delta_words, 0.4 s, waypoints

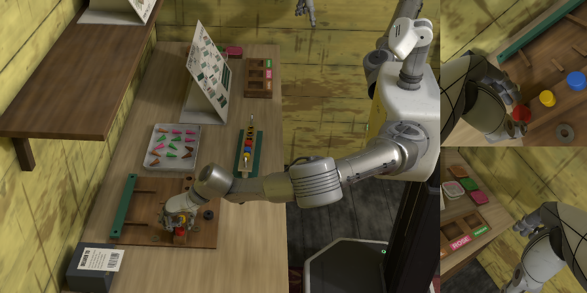R 342 857 1952, 0 100 0, -31 0 95, 104, tips 9 -10 133, 25 112 135, 7 113 135, -11 113 131. L -126 1125 1060, 0 100 0, 100 0 -5, 33, tips 15 -26 134, 26 -74 136, 7 -77 136, -11 -43 71. Base. Camera 1189, 0 61 79, 100 0 0

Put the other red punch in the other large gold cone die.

R right 0 L down 12 tipaway 0 close 14t501494500i500511499m500509500r500500500 B500500500
